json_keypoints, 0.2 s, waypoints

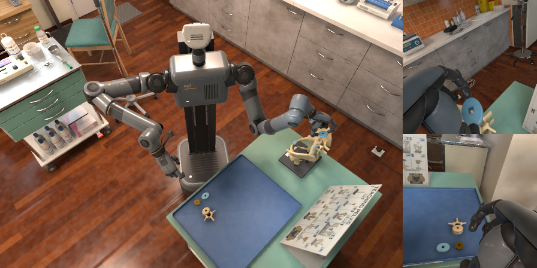R 484 -146 225, -12 45 -89, 99 15 -6, 28, tips 17 16 108, 27 77 109, 6 43 74, -13 40 67. L 439 520 323, 33 14 -93, 22 -97 -7, 25, tips 18 -18 108, 27 -75 109, 6 -45 63, -14 -43 56. Base. Camera 1100 -79 1389, -57 4 -82, 11 99 -3
{"right": {"points": [498.4, -199.2, 331.1, 460.2, -149.3, 226.1, 507.3, -142.2, 223.2], "thumb": [17.5, 15.8, 107.5], "index": [26.7, 76.7, 109.2], "middle": [5.6, 43.4, 74.4], "ring": [-13.1, 40.3, 66.6]}, "left": {"points": [399.8, 502.8, 435.6, 443.9, 498.1, 321.8, 434.1, 542.0, 325.1], "thumb": [17.6, -18.1, 108.0], "index": [26.5, -74.6, 109.0], "middle": [5.6, -44.9, 63.4], "ring": [-13.6, -43.1, 55.9]}, "base": [0.0, 0.0, 0.000]}

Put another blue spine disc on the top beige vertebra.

{"right": {"points": [498.2, -198.8, 331.4, 460.1, -149.0, 226.4, 507.0, -141.8, 223.5], "thumb": [17.4, 15.9, 107.5], "index": [26.8, 76.5, 109.2], "middle": [5.6, 43.5, 74.0], "ring": [-13.2, 40.3, 66.7]}, "left": {"points": [399.6, 507.8, 431.0, 438.3, 513.0, 316.6, 426.0, 540.6, 317.7], "thumb": [17.8, -22.7, 106.9], "index": [26.6, -70.6, 108.2], "middle": [5.6, -44.9, 63.3], "ring": [-13.5, -43.2, 55.9]}}
